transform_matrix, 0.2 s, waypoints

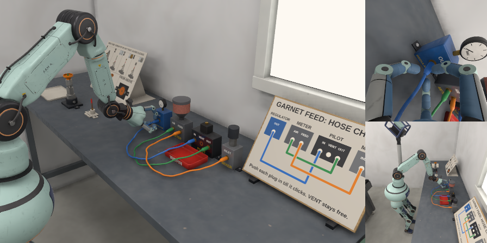R 590 190 888, 85 7 -53, 34 -84 43, 27, tips 0 -22 133, 18 11 133, -19 11 132. Base. Camera -89 -1036 1533, 51 75 -42, 83 -56 0
matrix: 0.411 0.340 0.846 0.590 0.541 -0.838 0.074 0.190 0.734 0.427 -0.528 0.888; gripper: 0.027; thumb: 0.000 -0.022 0.133; index: 0.018 0.011 0.133; middle: -0.019 0.011 0.132
base: 0.000 0.000 0.000

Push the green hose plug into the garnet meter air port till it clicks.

matrix: 0.425 0.338 0.840 0.585 0.538 -0.841 0.067 0.188 0.728 0.423 -0.539 0.895; thumb: 0.000 -0.022 0.132; index: 0.019 0.011 0.133; middle: -0.018 0.011 0.132
